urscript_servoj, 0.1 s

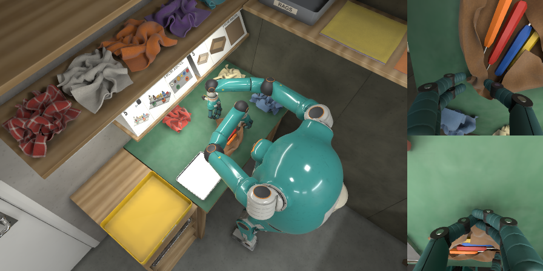R joints 73 37 -58 65 -98 95 -50, 523 -164 37, -21 6 -98, -1 -100 -6, 0, tips 0 -4 143, 12 3 144, -12 8 146. L joints 82 1 -69 74 -111 76 101, 369 -220 42, 0 -27 -96, 96 27 -8, 31, tips 0 24 146, 12 -24 146, -12 -24 146. Torso joints 478. Base. Camera 11 637 1422, 30 -41 -86, -79 -61 1
servoj([1.2784, 0.6479, -1.0104, 1.1297, -1.7140, 1.6508, -0.8804]) # right
rq_move(255) # right
set_thumb([0.000, -0.004, 0.143]) # right
set_index([0.012, 0.003, 0.144]) # right
set_middle([-0.012, 0.008, 0.146]) # right
servoj([1.4289, 0.0227, -1.2108, 1.2829, -1.9453, 1.3261, 1.7705]) # left
rq_move(192) # left
set_thumb([0.000, 0.024, 0.146]) # left
set_index([0.012, -0.024, 0.146]) # left
set_middle([-0.012, -0.024, 0.146]) # left
set_torso([0.478])
set_base([0.000, 0.000, 0.0000])

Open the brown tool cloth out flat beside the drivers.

set_thumb([0.000, 0.006, 0.138]) # right
set_index([0.012, -0.003, 0.142]) # right
set_middle([-0.012, -0.003, 0.141]) # right
servoj([1.4287, 0.0109, -1.2204, 1.2716, -1.9528, 1.3352, 1.8015]) # left
rq_move(189) # left
set_thumb([0.000, 0.026, 0.145]) # left
set_index([0.012, -0.024, 0.147]) # left
set_middle([-0.012, -0.025, 0.146]) # left
